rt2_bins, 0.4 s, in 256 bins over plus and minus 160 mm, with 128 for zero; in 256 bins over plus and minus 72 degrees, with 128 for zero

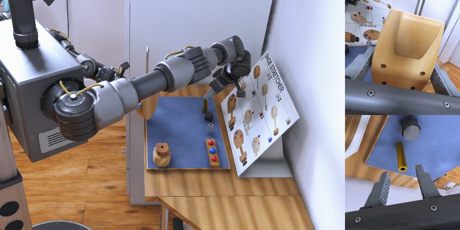R 695 -88 112, -11 47 -88, -97 -23 0, 44. L 453 -5 123, 26 -96 0, -96 -26 1, 88. Base. Camera -272 -1082 1057, 49 62 -61, 81 -58 6

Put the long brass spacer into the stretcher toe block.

0 126 142 103 128 128 128 152 128 128 128 128 128 128 75 128 128 128
